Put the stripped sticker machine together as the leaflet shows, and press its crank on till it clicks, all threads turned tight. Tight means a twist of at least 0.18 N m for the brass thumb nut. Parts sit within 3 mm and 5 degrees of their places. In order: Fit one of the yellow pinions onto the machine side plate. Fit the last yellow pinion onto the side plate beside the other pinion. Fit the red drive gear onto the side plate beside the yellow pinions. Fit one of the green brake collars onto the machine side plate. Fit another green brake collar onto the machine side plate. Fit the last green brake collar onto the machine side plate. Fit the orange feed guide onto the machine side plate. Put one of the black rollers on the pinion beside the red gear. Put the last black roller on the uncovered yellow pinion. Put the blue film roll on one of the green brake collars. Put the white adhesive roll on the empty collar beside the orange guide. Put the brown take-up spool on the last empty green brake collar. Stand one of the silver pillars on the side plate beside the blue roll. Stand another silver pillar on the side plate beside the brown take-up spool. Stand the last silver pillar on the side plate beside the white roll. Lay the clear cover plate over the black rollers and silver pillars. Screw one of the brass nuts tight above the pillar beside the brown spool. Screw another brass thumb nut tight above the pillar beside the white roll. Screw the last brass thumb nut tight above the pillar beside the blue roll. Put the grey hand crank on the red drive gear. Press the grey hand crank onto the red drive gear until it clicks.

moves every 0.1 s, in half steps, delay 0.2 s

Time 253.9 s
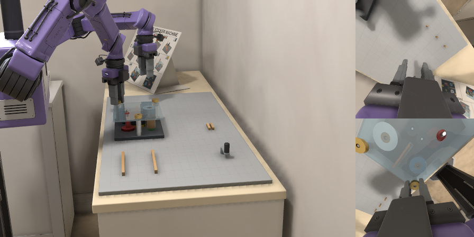C518 R440617657500600500447500415024e424514590 L463605714500600500439500579039e389558752

hold
R500498498500500500510
hold
hold
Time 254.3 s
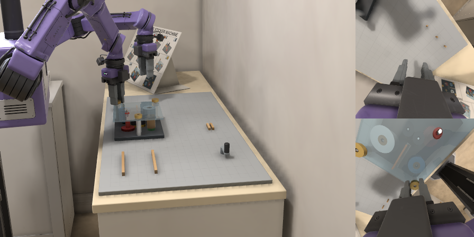C518 R440617657500600500441500419024e424514590 L463605714500600500439500579039e389558752

hold
R500500500500474500500
R500500500500428500500e539520478
R500500500500386500500
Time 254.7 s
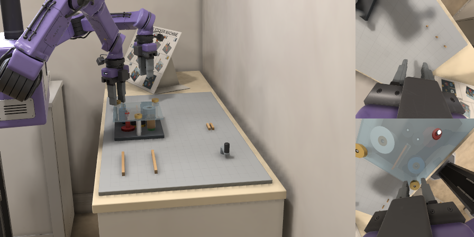C518 R441616657500600500442500419034e423514590 L463605714500600500439500579039e389558752

R500500498500364500500e568544462
R502500498500358500500
R500500500500358500500e562556465
R500500500500358500500
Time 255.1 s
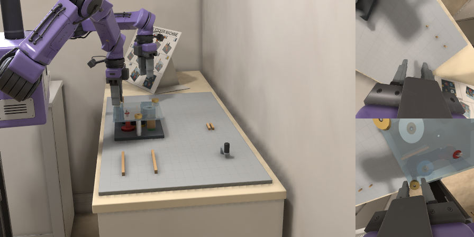C518 R440616657500600500502500400034e431518585 L463605714500600500439500579039e389558753

R500500500500358500500e554560473
R500500500500358500500
R500500500500358500500e547564480
R500500500500358500500
